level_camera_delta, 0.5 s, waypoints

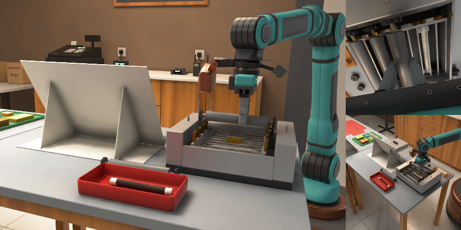R 197 183 821, 0 100 0, -33 0 -94, 27. Camera 296, 1 21 98, 100 -3 0

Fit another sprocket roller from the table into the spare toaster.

R500501501500500500473
